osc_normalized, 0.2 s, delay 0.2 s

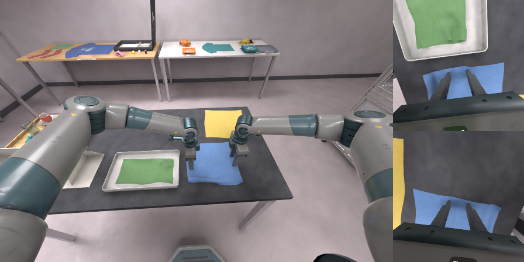R 564 -228 13, 0 0 -100, -100 -3 0, 47. L 557 4 13, 0 0 -100, 100 3 0, 48. Base. Camera 137 -5 685, 70 -3 -71, -5 -100 0

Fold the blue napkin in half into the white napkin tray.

[0.000, 0.000, 0.000, 0.000, 0.000, 0.000, 0.35, 0.000, 0.000, 0.000, 0.000, 0.000, 0.000, 0.34, 0.000, 0.000, 0.000]
